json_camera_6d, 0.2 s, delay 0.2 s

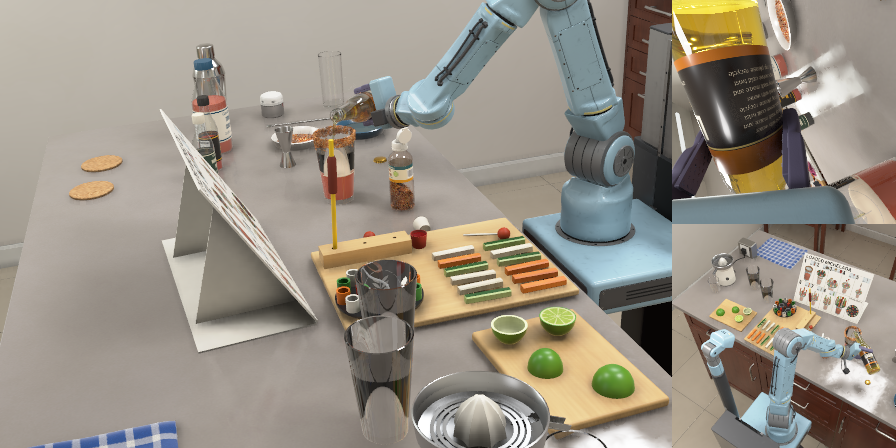R 70 -226 1822, -61 7 79, 28 95 14, 60. Base. Camera 714, -8 -90 -43
{"arm": {"position": [0.070, -0.226, 1.822], "rotation": [0.739, -0.303, 0.602, 0.279, 0.951, 0.137], "gripper": 0.060}, "base": [0.000, 0.000, 0.000]}

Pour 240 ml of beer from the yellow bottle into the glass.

{"arm": {"position": [0.071, -0.228, 1.822], "rotation": [0.738, -0.317, 0.596, 0.281, 0.947, 0.156], "gripper": 0.045}, "base": [0.000, 0.000, 0.000]}
